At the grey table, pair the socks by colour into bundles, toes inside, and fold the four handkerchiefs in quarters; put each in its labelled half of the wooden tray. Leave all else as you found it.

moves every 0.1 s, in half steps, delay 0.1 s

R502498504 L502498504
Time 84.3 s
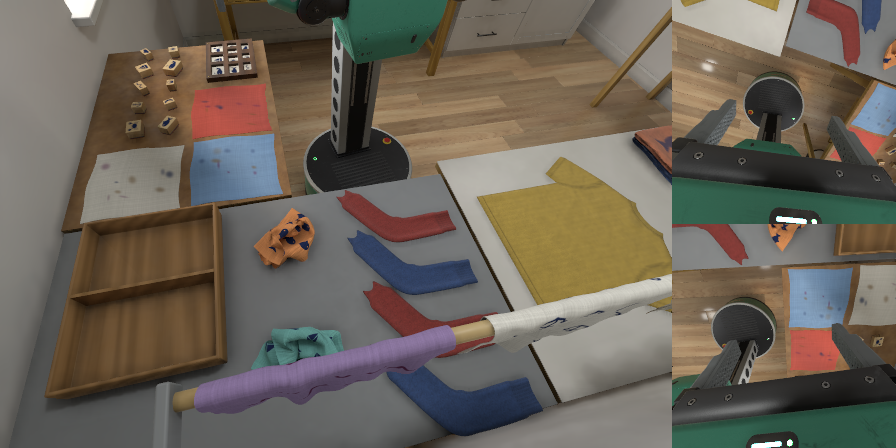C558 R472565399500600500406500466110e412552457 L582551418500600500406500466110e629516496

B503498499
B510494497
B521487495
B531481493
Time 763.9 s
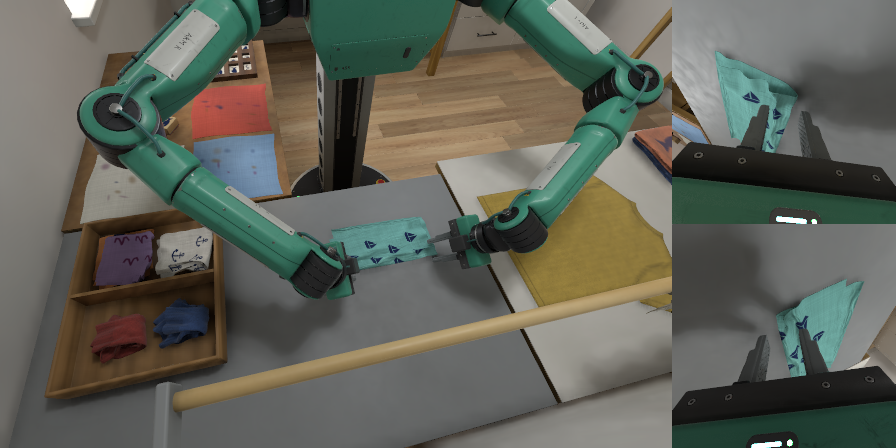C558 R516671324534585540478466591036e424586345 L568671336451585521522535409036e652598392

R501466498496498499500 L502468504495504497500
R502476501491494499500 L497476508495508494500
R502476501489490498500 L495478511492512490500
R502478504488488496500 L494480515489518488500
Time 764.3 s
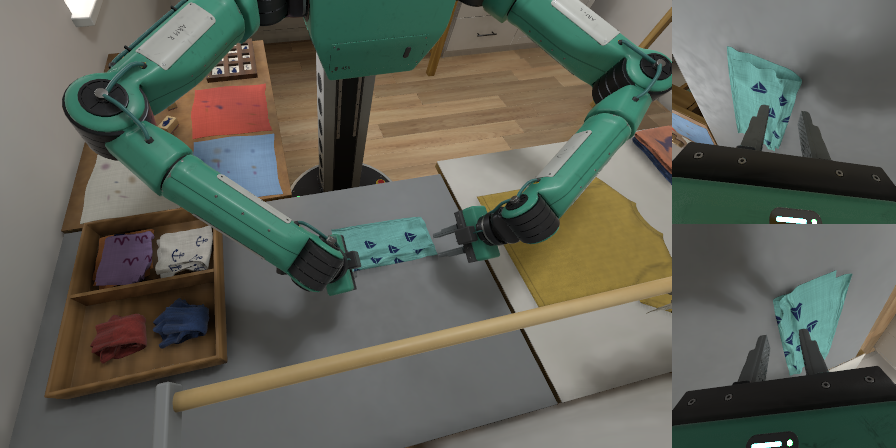C558 R516664323533587537474470592036e422581345 L568664337456587520519531407036e653593392

R504480505485486497503e497484501 L494482515486520488503
R504482505483484496500e501484498 L490482518485522487500
R505484503485482494500 L491484520483526486500
R505486503485480494500 L491488520481528485500
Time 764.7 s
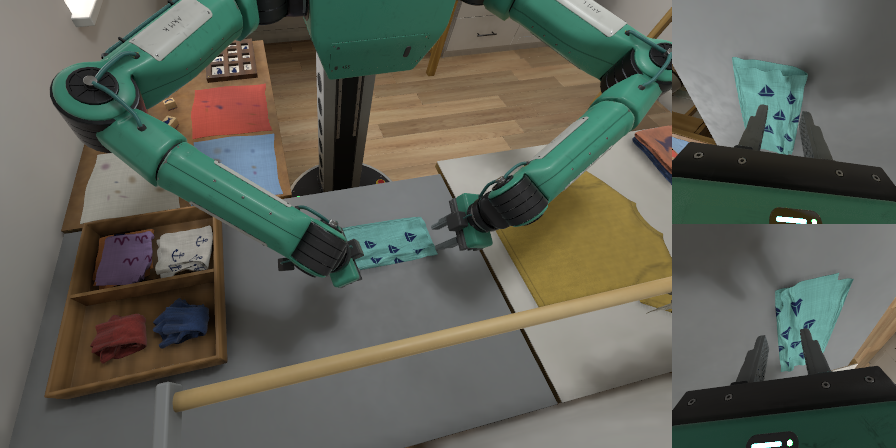C558 R517660324532589531463482591039e420577346 L566661340468593516506519402039e652587390

R505486503486478493500 L491488520481530485500e485468483
R505488503487478491500 L491490520483530486500e484474484
R505490503488478492503 L488490521484532489500e483484486
R507494505490476493500 L488494521485532490500e481486485
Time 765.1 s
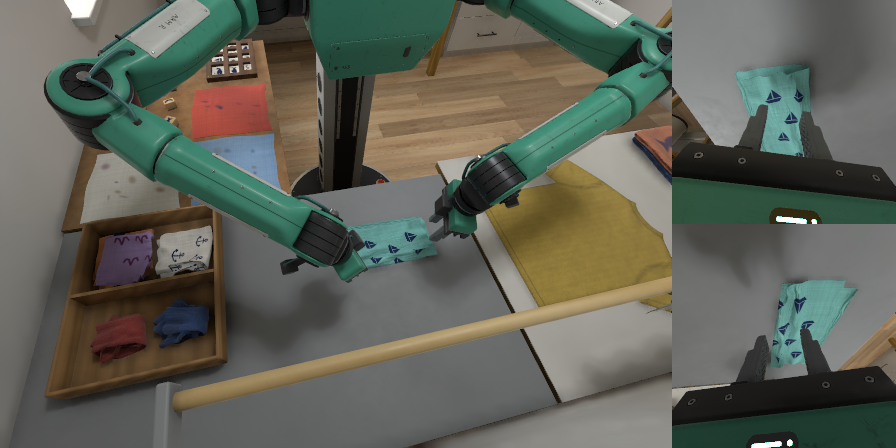C558 R517658324533590527449493586039e419576346 L565659343480598510488508401039e650581387

R507496505493476495500 L489496519486530488503
R507496505497476498500 L490496518489528488500
R508496506498476499500 L489496516494528488500
R510498507500474500500 L487498515495528487500
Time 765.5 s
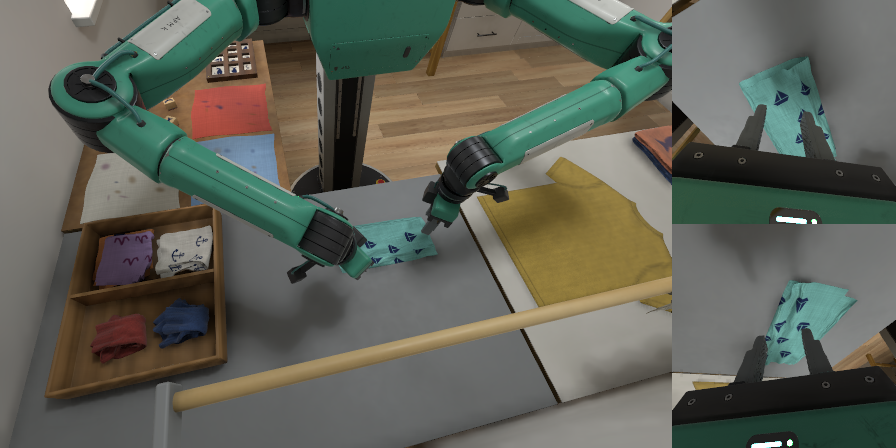C558 R519657325531591529432499574042e420577346 L562658348492600503462500407042e647577384

R510498507500474500503 L484500516493526485500
R512500508500474500500 L481500516490526486500
R515500510500474500500 L480500515489528485500
R516498511500472500500 L480502515487528484500
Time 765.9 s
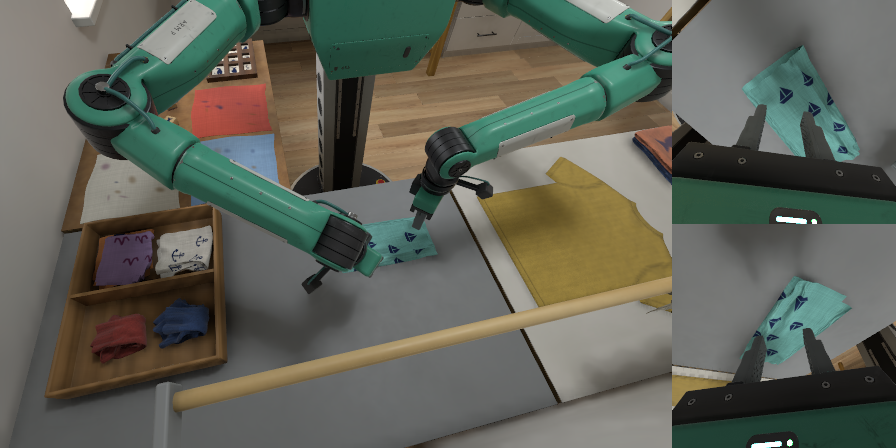C558 R521657326526591534420500561045e425578344 L558658350502600499446500416042e640575379

R518498512500472500503e537500484 L478502514487526487500
R518498512500472500500e540498484 L475502515487526487500
R521498512499472502500 L475502512486526488500
R523500513499470502500 L475504512485528490500
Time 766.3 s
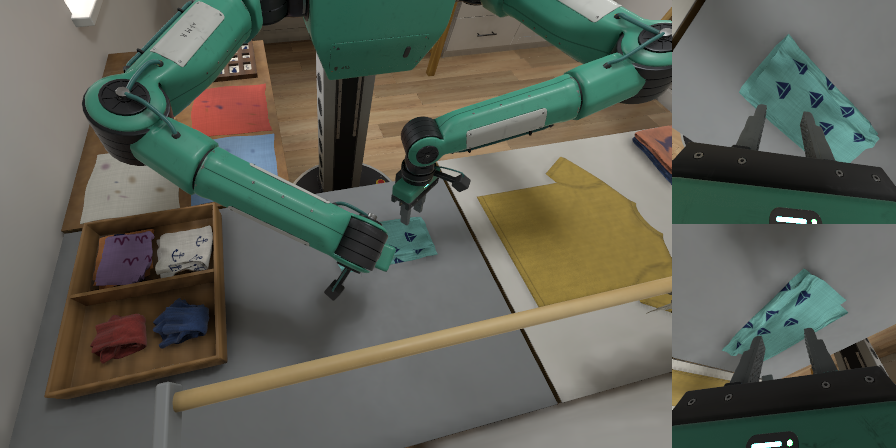C558 R525657328518590539409500542048e432578341 L553659353513598488430500429042e631572374

R521500515500470500504 L475506512485526490503
R521498515500472500500 L475506512487526491500
R523498516500470500500 L475506512490526493500
R525502517500470500500 L474508509491524496500
